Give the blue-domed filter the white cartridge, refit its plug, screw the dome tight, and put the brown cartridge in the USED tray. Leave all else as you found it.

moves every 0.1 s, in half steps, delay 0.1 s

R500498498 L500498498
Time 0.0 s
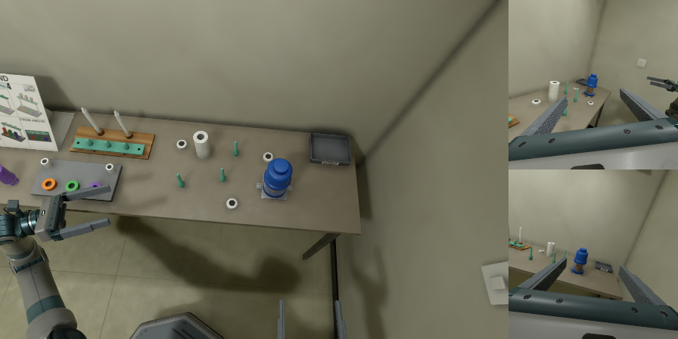C564 R548698260503507600599487498128e589762169 L407707324595507532532461413128e315781293

R500496498 L500496498
R500492498e500494500 L500492498e500494500
R500484498e500488500 L500484498e500486500
R500476496e498480500 L500476496e500478500
R500468496e498472500 L500468496e500470500
R500460498e498464500 L500460496e500462500
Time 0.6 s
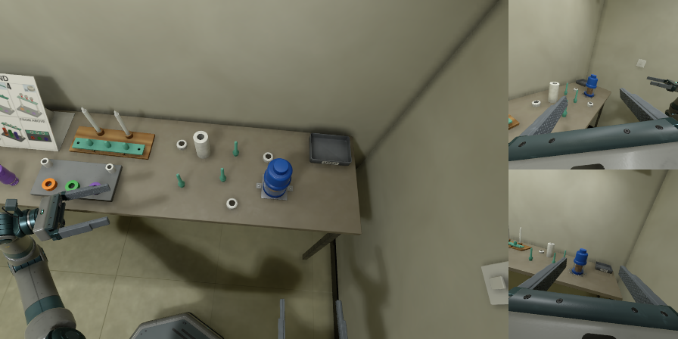C564 R548696260503507600599487498128e589760170 L407705324595507532532461413128e315779293

R500452498e500456500 L500452498e500454500
R500444498e500448502 L500444498e498446502
R500438496e503440506 L500438498e496438504
R500440498e503442506 L498438498e496440504
R500444498e500448504 L498444498e498446502
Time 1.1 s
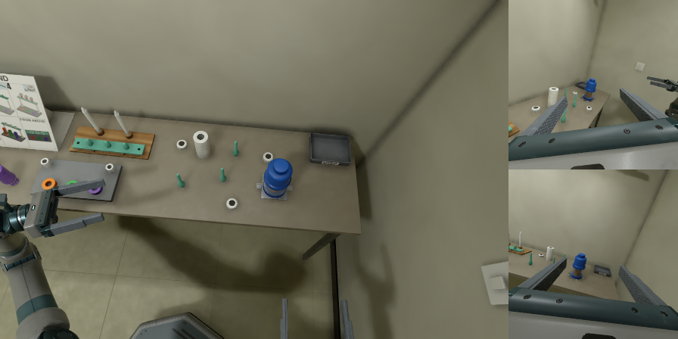C564 R548685260503507600599487498128e589749170 L407694324595507532532461413128e315768293

R498448498e500452500 L500448498e500452500
R498450496e498454500 L500450498e502452498
R498446496e498450500 L500446496e500448500
R500444496e500450502 L500444496e500446500
R500446498e500450500 L500446498e500448500
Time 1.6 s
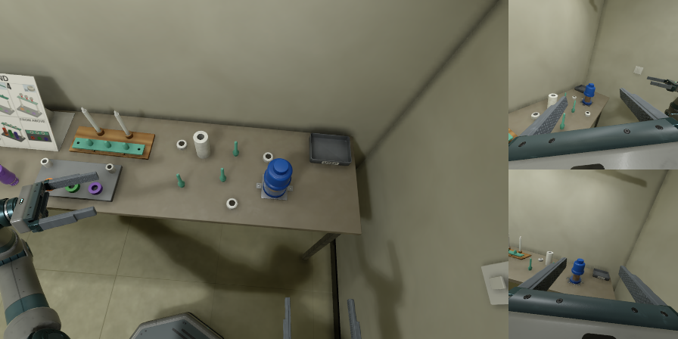C564 R548674260503507600599487498128e590738170 L407683324595507532532461413128e314757293

R500448498e500450500 L500446498e500448500
R500450498e500452500 L500448498e502450500
R500446498e500450502 L500446496e500448500
R500446496e500452502 L500446496e500450500
R500446496e500452500 L500448498e500450500
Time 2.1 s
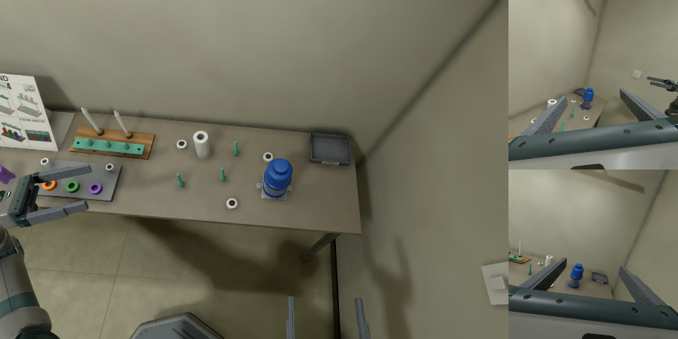C564 R548663260503507600599487498128e590726170 L407671324595507532532461413128e314745293

R500450496e498454500 L500450498e502452500
R500446498e500450500 L500446498e500448500
R500446498e500450502 L498446498e500448500
R500446498e500450502 L498446496e500448500
R500448496e500452500 L498448496e500450500
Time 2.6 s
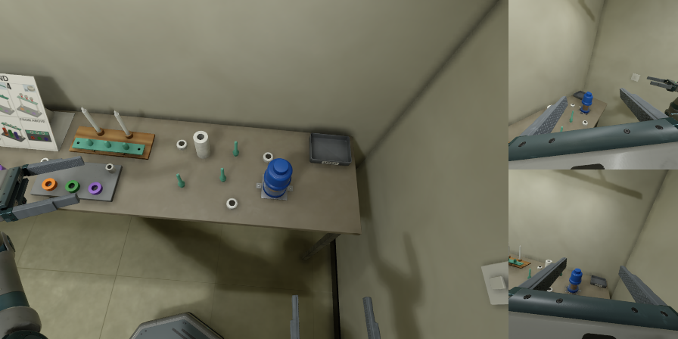C564 R548651260503507600599487498128e590715170 L407660324595507532532461413128e314734293

R500448496e500452500 L500448496e500450500
R500450496e500454500 L500448498e500450500
R500450498e498454502 L500450498e502452500
R498448498e498450502 L500446498e500448500
R498444498e500448502 L500444498e500446500
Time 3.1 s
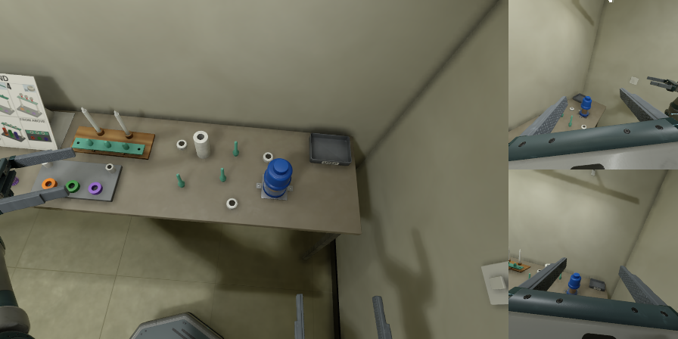C564 R548640260503507600599487498128e590704170 L407649324595507532532461413128e314723293

R500446496e500450500 L500446496e500448500
R500446496e500450500 L500446496e500448502
R500450496e500454500 L500450496e500452500
R500448498e500452502 L500448498e500450500
R500448498e498452502 L500448498e500450500
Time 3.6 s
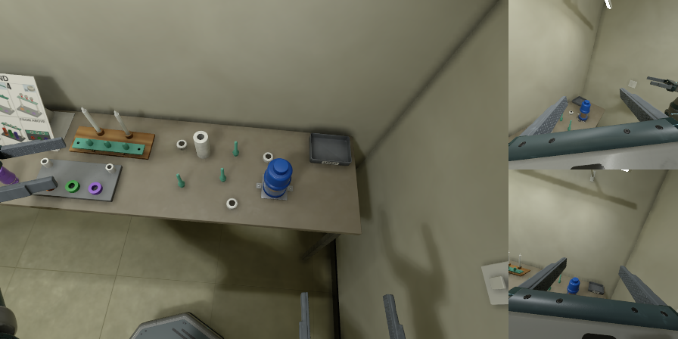C564 R548629260503507600599487498128e590693170 L407638324595507532532461413128e314712293

R500448498e498452500 L500448498e502450500
R500446496e498450500 L500446496e502448500
R500444496e500448500 L500444496e500446500
R500444496e500448502 L500444496e500446500
R500444496e500448502 L500444496e500446500
